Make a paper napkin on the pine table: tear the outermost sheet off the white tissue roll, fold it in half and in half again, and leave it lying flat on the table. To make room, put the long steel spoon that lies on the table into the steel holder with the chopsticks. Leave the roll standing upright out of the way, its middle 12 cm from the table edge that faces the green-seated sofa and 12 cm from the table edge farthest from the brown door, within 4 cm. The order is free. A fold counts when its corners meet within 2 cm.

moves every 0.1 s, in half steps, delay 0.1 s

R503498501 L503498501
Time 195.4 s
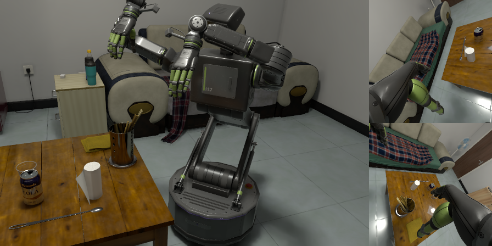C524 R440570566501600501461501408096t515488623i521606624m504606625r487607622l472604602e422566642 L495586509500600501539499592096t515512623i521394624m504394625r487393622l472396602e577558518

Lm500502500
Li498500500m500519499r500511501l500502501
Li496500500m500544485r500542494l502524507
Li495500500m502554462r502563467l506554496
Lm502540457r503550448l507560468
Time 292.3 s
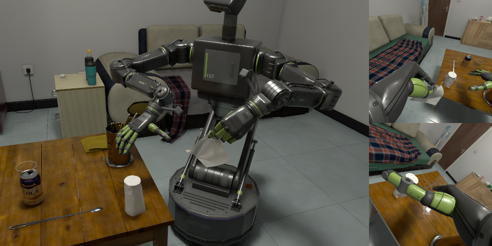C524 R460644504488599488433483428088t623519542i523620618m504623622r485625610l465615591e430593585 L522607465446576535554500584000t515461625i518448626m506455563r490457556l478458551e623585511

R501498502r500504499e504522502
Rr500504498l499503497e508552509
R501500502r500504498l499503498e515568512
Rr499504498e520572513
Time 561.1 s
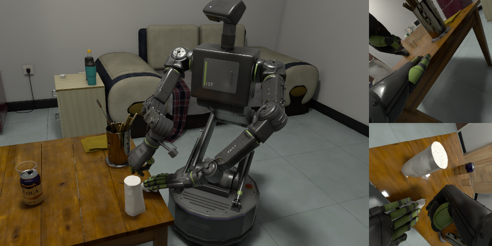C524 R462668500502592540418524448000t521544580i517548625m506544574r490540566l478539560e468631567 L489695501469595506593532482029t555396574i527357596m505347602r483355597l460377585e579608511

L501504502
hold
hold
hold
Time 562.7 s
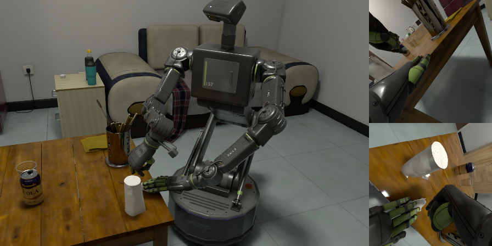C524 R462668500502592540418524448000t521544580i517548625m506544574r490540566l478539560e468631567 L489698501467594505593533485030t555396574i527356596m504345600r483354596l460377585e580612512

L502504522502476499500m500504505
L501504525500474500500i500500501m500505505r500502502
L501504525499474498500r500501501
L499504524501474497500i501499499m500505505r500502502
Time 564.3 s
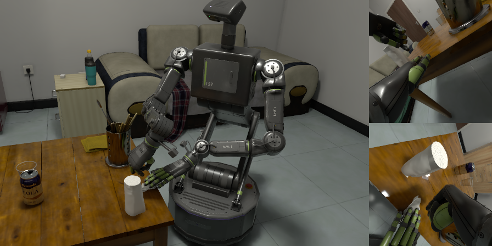C524 R462668500502592540418524448000t521544580i517548625m506544574r490540566l478539560e468631567 L484698519471594481578534553030t555396574i527357597m505345600r482355597l460377585e593647533

L500506507502492496500
L502508503502496496500m499508508
Lm499509509r501503502
L504506502
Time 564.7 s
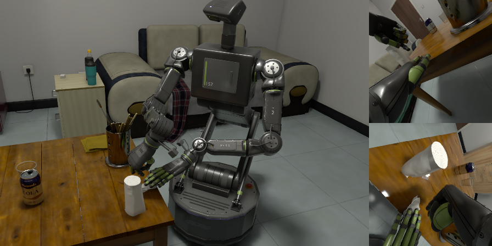C524 R462668500502592540418524448000t521544580i517548625m506544574r490540566l478539560e468631567 L484698520473594479575535557030t555396574i527357597m504346601r482355598l460377585e591650536

hold
hold
L504502502
L504494502
L507482503504500495500r500501502
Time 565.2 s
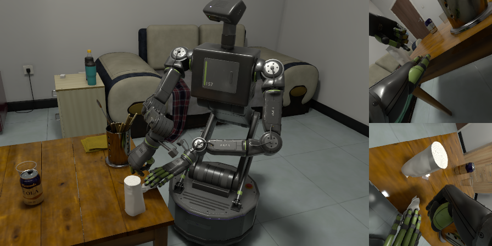C524 R462668500502592540418524448000t521544580i517548625m506544574r490540566l478539560e468631567 L484698520473594479575534557029t555396574i527357597m504347602r483356598l460377585e591650536

L511472507504502495500m500507507r500499500
L526472515503510498500m500504504r500498498
L541480521501516502500m500497497e551480480
L558492525499522503500m501493493
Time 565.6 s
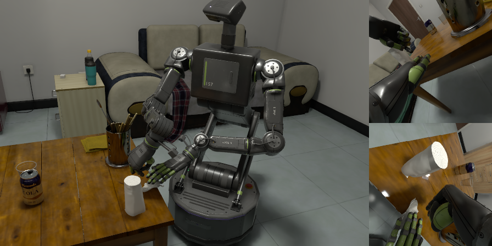C524 R462668500502592540418524448000t521544580i517548625m506544574r490540566l478539560e468631567 L487693522474595482577532555025t555396574i527357597m504354610r483356599l460377585e594648533

L566504527498526504500
R503502501 L562518525498524504500m500496496
R507504503 L549528519498522504500
R510512505 L532540513499516503500
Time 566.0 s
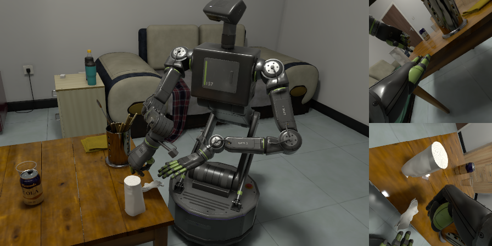C524 R463669500502592540418524448000t521544580i517548625m506544574r490540566l478539560e468631567 L500694527469594485585535540029t555396574i527357597m504347603r483355597l460377585e610644532

R514520508 L519548507499508503500
R517524508 L508550505499504503500
R517522508500502500500 L504546502
R514516508 L500532500
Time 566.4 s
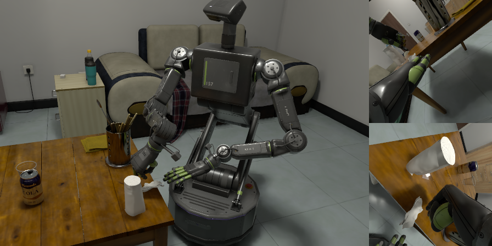C524 R466673501502592540418524448000t521544580i517548625m506544574r490540566l478539560e469633569 L505704529465593487587537533029t555396574i527357597m504346602r483355597l460377585e616647536

R510510505 L498520501
R504504502 L499508503
hold
L500498500
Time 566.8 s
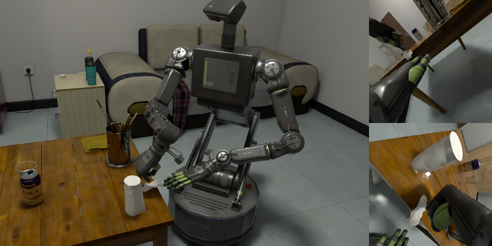C524 R468676502502592540418524449000t521544580i517548625m506544574r490540566l478539560e471635569 L505709529465593487587537533029t555396574i527357597m504346602r483355597l460377585e615649539

hold
L500498500
hold
R502500503
R503504505
R504510507500498500500
R505512509
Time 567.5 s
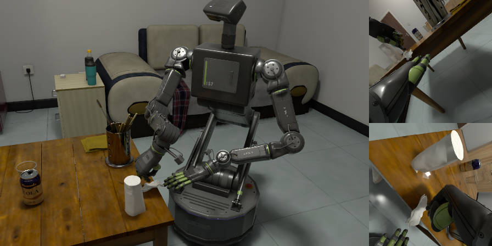C524 R468676502502592540418524449000t521544580i517548625m506544574r490540566l478539560e471635570 L505709529465593487587537533029t555396574i527357597m504346602r483355597l460377585e615649539

R504514507
R502512503
R501510502
R501506502
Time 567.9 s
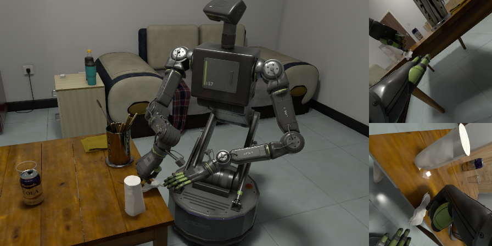C524 R469680503502592540418524448000t521544580i517548625m506544574r490540566l478539560e471637571 L505709529465593487587537533029t555396574i527357597m504346602r483355597l460377585e615649539

R498504501
R498500501
hold
hold
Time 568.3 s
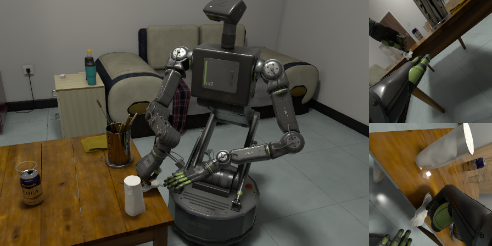C524 R469681503502592540418524448000t521544580i517548625m506544574r490540566l478539560e471637571 L505709529465593487587537533029t555396574i527357597m504346602r483355597l460377585e615649539

R501498502
R501502502
R501504502
hold
R500504500
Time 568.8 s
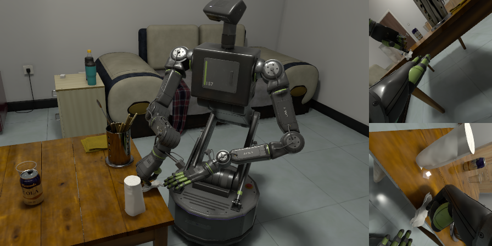C524 R469682503502592540418524448000t521544580i517548624m506544574r490540566l478539560e471638571 L505709529465593487587537533029t555396574i527357597m504346602r483355597l460377585e615649539

hold
R501502502i500501500
Ri500501500
Ri500499500
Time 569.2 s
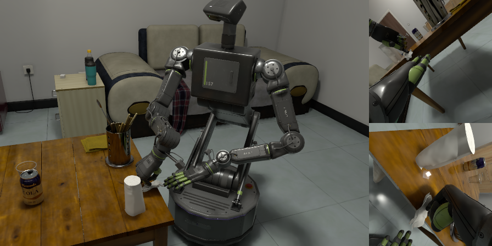C524 R469682503502592540418524448000t521544580i517547624m506544574r490540566l478539560e471637571 L505709529465593487587537533029t555396574i527357597m504346602r483355597l460377585e615649539

Ri500501501
Ri500500501
Ri500503501
hold
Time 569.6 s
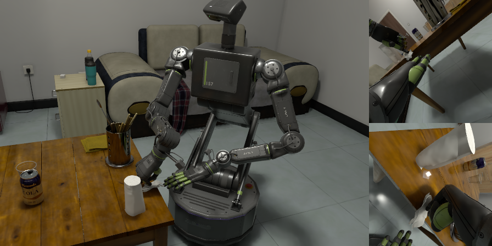C524 R469682503502592540418524448000t521544580i518546624m506544574r490540566l478539560e471638571 L505709529465593487587537533029t555396574i527357597m504346602r483355597l460377585e615649539

Ri499503501
Ri499503501
R501502502 L494496494
Ri499504501 L487492487e487492482
L478490480498502501500e480492479
L474488476499502503500e476494484
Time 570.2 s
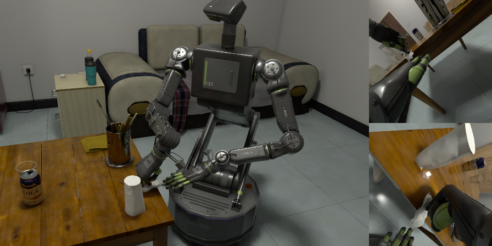C524 R469682503502592540418524448000t521544580i517546624m506544574r490540566l478539560e472638571 L503708527465593487587537532029t555396574i527357597m504346602r483355597l460377585e613648537

Ri499506502 L472488477499500503500e474492485
Ri499506502 L476488480
L484488486
L491482494
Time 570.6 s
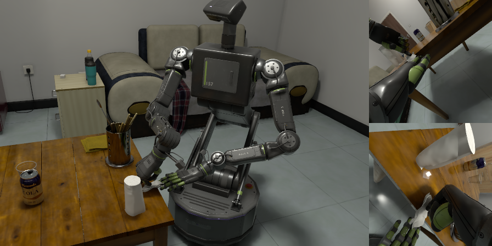C524 R469682503502592540418524448000t521544580i517547624m506544574r490540566l478539560e472638571 L497706522464592487586539532029t555396574i527357597m504346602r483355597l460377585e608647534

Ri499505501 L497478499
Ri499504501 L500476500
Ri500499500 L500478500
Ri499504501 L500478500
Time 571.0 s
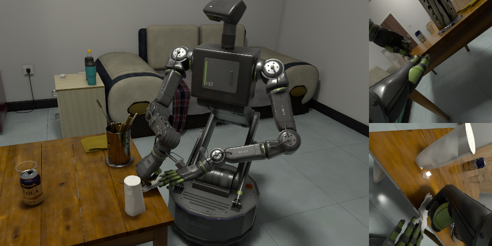C524 R469682503502592540418524448000t521544580i517547623m506544574r490540566l478539560e472638571 L497702522464592487586539532029t555396574i527357597m504346602r483355597l460377585e608644531

Ri500498499 L497478499
Ri499500500 L496480498
Ri500501501 L493482497
R502502503i501496499 L492482495
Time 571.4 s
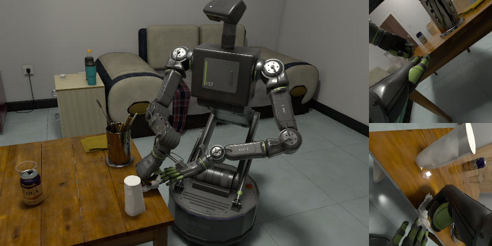C524 R469682503502592540418524448000t521544580i518546623m506544574r490540566l478539560e472638571 L496698521464592487586539532029t555396574i527357597m504346602r483355597l460377585e608642529

Ri501497499 L491484494
Ri501495498 L491488494
Ri500496498 L489490493
R498500501 L489492493
